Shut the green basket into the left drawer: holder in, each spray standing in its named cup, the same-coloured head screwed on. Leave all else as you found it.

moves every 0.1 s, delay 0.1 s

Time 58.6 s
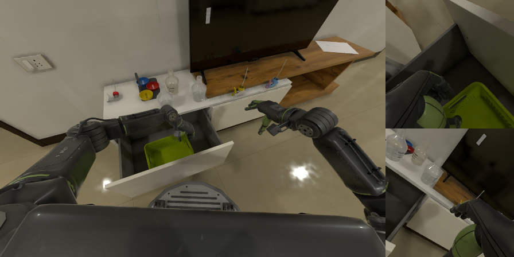C555 R563609336492597524470474592096t515488623i521606624m504606626r487607622l472604602e617594244 L484662344480597488407477472040t515481624i521426625m504426625r487425622l473423609e415589302

L486454494
L486455494
L487457495
L489462496
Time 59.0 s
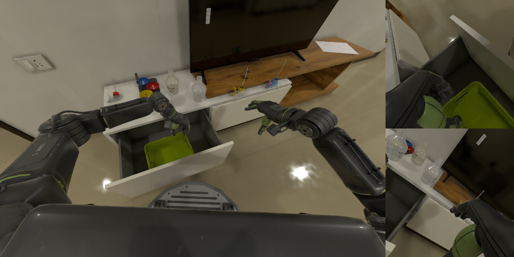C555 R563610336492597524470474592096t515488623i521606624m504606626r487607622l472604602e617594244 L478642341480597488407477472040t515481624i521426625m504426625r487425622l473423609e404580301

L491470497
L494480498
L496489499
hold
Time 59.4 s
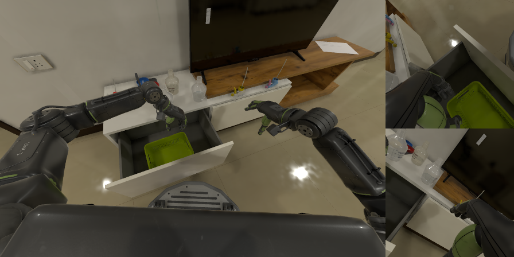C555 R563610336492597524470474592096t515488623i521606624m504606626r487607622l472604602e617594244 L475631340480597487407477472040t515481624i521426625m504426625r487425622l473423609e399575301

hold
hold
hold
L496497502501497500500t500506500i500494500m500493500r500494500l500494500
L492493505503493499500t500512500i500488500m500487500r500488500l500488500
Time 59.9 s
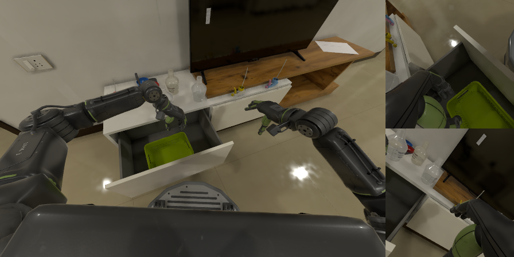C555 R563610336492597524470474592096t515488623i521606624m504606626r487607622l472604602e617594244 L475630340480597487407477472040t515481624i521425625m504426625r487425622l473423609e399574301

L485488509505488498500e483491491
L478485512507483497500i500493500
L472481515510477496500l500499500
L469479517511474496500
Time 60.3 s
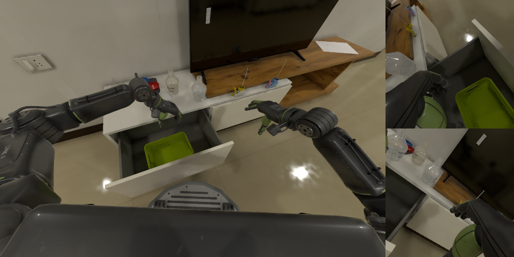C555 R563609336492597524470474592096t515488623i521606624m504606626r487607622l472604602e617594244 L467625345485599492415483451064t515492624i521414625m504414625r487413622l473411609e392571297

L467478518511473496500
L467477518511473496500
L468477518511473496500
L469478519512473496500
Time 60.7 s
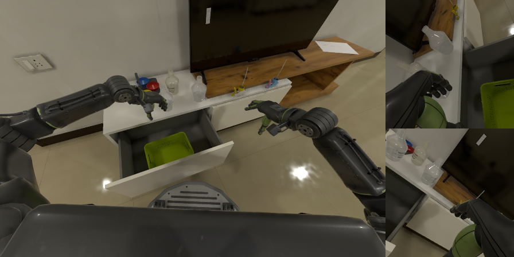C555 R563609336492597524470474592096t515488623i521606624m504606626r487607622l472604602e617594244 L451614355493600507446502416065t515493624i521413625m504413625r487413622l473411609e380567285

L468479518512473496500
L468478518511472495500
L469477519511472495500
L469479519511473496500
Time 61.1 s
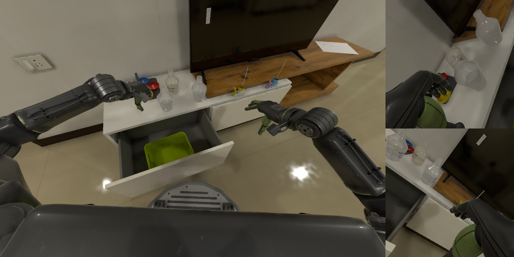C555 R563609336492597524470474592096t515488623i521606624m504606626r487607622l472604602e617594244 L438604363494598521485520403065t515493624i521413625m504413625r487413622l473411609e377567281

L469480519511474496500e501499501
L471480520511475497500e503499505
L475484525509479497500e507501510
L480491530507484498500
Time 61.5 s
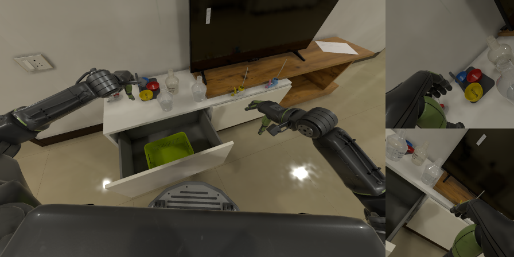C555 R563610336492597524470474592096t515488623i521606624m504606626r487607622l472604602e617594244 L426597371490594533518534408065t515493624i521413625m504413625r487413622l473411609e377567281

L485497537504490499500
L490503542502495499500
L493506546501498500500
L495507547
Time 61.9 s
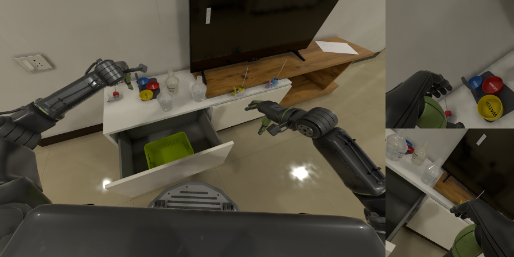C555 R563609336492597524470474592096t515488623i521606624m504606626r487607622l472604602e617594244 L419597391487593535532538413065t515493624i521413625m504413625r487413622l473411609e386569291

L495508547e526499525
L495508546
L496506542
L497505535
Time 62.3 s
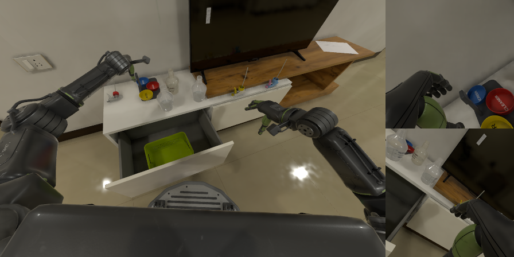C555 R563609336492597524470474592096t515488623i521606624m504606626r487607622l472604602e617594244 L417600410487593535532537413065t515493624i521413625m504413625r487413622l473411609e399569302

L497503526
L498501516
L500500507
L500499502501500500500
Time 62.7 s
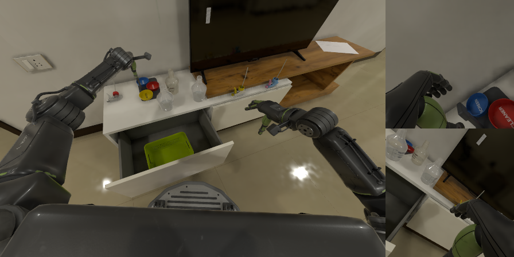C555 R563609336492597524470474592096t515488623i521606624m504606626r487607622l472604602e617594244 L416602418487593535532537413065t515493624i521413625m504413625r487413622l473411609e406568307

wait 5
L500498499
hold
hold
L501499499
hold
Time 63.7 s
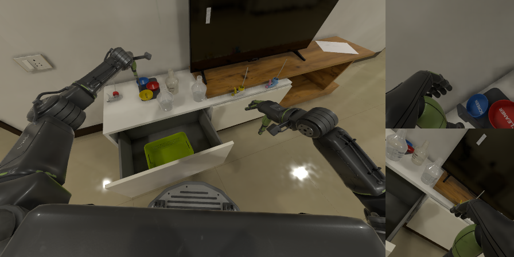C555 R563609336492597524470474592096t515488623i521606624m504606626r487607622l472604602e617594244 L416602418487592536532538413065t515493624i521413625m504413625r487413622l473411609e406568307

L499500499
L498501500
L497504500
L496507500
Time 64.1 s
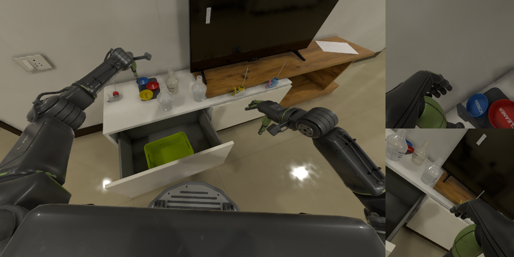C555 R563609336492597524470474592096t515488623i521606624m504606626r487607622l472604602e617594244 L416602418487592536532538413065t515493624i521413625m504413625r487413622l473411609e406568306

L495510501
L495513503
L496513504
L496513504
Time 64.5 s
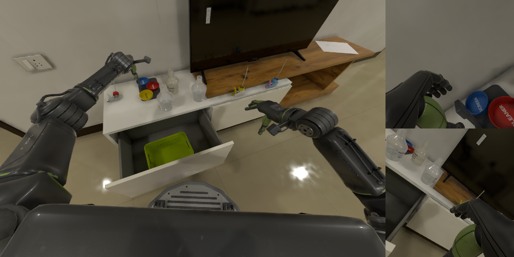C555 R563609336492597524470474592096t515488623i521606624m504606626r487607622l472604602e617594244 L414607419487593536532538413065t515493624i521413625m504413625r487413622l473411609e407570307

R500499499 L498512504
L499510504
L498507503
L499504501
